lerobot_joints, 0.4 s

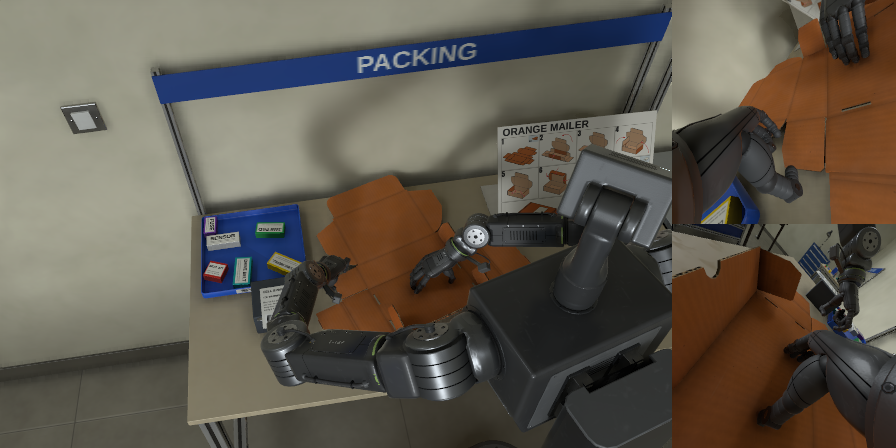R joints 43 31 -75 84 76 -43 -41, 459 -36 13, 2 2 -100, 16 99 3, 81, tips 11 -8 103, 18 87 105, 4 89 105, -10 90 102, -23 88 86. L joints 50 42 -79 70 110 -26 -56, 566 182 28, 10 -14 -98, -58 79 -17, 28, tips 13 -11 90, 13 -68 91, 5 -36 62, -8 -34 55, -18 -33 50. Torso joints 832. Base. Camera -295 492 1327, 61 -22 -76, -40 -92 -5
{"right_j1.pos": 43.3, "right_j2.pos": 31.0, "right_j3.pos": -74.6, "right_j4.pos": 84.3, "right_j5.pos": 75.8, "right_j6.pos": -43.5, "right_j7.pos": -41.1, "right_grip.pos": 100, "right_thumb_x.pos": 11.3, "right_thumb_y.pos": -7.5, "right_thumb_z.pos": 102.5, "right_index_x.pos": 17.6, "right_index_y.pos": 87.4, "right_index_z.pos": 104.8, "right_middle_x.pos": 3.5, "right_middle_y.pos": 89.4, "right_middle_z.pos": 105.3, "right_ring_x.pos": -10.3, "right_ring_y.pos": 90.0, "right_ring_z.pos": 102.5, "right_little_x.pos": -23.3, "right_little_y.pos": 87.7, "right_little_z.pos": 85.8, "left_j1.pos": 50.4, "left_j2.pos": 42.4, "left_j3.pos": -79.4, "left_j4.pos": 69.7, "left_j5.pos": 109.7, "left_j6.pos": -26.4, "left_j7.pos": -55.8, "left_grip.pos": 35, "left_thumb_x.pos": 12.5, "left_thumb_y.pos": -11.2, "left_thumb_z.pos": 90.4, "left_index_x.pos": 13.0, "left_index_y.pos": -67.5, "left_index_z.pos": 91.5, "left_middle_x.pos": 5.2, "left_middle_y.pos": -36.4, "left_middle_z.pos": 62.3, "left_ring_x.pos": -8.1, "left_ring_y.pos": -34.2, "left_ring_z.pos": 55.2, "left_little_x.pos": -17.8, "left_little_y.pos": -32.9, "left_little_z.pos": 49.8, "t1.pos": 831.6, "forward.pos": 0.0, "left.pos": 0.0, "turn_left.pos": 0.0}

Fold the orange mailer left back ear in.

{"right_j1.pos": 43.3, "right_j2.pos": 29.9, "right_j3.pos": -75.3, "right_j4.pos": 82.5, "right_j5.pos": 75.5, "right_j6.pos": -44.2, "right_j7.pos": -41.2, "right_grip.pos": 100, "right_thumb_x.pos": 13.5, "right_thumb_y.pos": -6.7, "right_thumb_z.pos": 103.3, "right_index_x.pos": 18.1, "right_index_y.pos": 89.3, "right_index_z.pos": 104.4, "right_middle_x.pos": 3.6, "right_middle_y.pos": 92.6, "right_middle_z.pos": 106.0, "right_ring_x.pos": -10.3, "right_ring_y.pos": 90.1, "right_ring_z.pos": 102.4, "right_little_x.pos": -23.3, "right_little_y.pos": 86.9, "right_little_z.pos": 86.3, "left_j1.pos": 46.8, "left_j2.pos": 41.6, "left_j3.pos": -75.0, "left_j4.pos": 67.7, "left_j5.pos": 113.7, "left_j6.pos": -26.7, "left_j7.pos": -62.9, "left_grip.pos": 35, "left_thumb_x.pos": 12.5, "left_thumb_y.pos": -11.6, "left_thumb_z.pos": 90.4, "left_index_x.pos": 12.7, "left_index_y.pos": -67.3, "left_index_z.pos": 91.5, "left_middle_x.pos": 5.2, "left_middle_y.pos": -36.4, "left_middle_z.pos": 61.8, "left_ring_x.pos": -8.2, "left_ring_y.pos": -34.1, "left_ring_z.pos": 55.3, "left_little_x.pos": -17.6, "left_little_y.pos": -33.0, "left_little_z.pos": 49.9, "t1.pos": 830.7, "forward.pos": 0.0, "left.pos": -0.2, "turn_left.pos": 0.0}
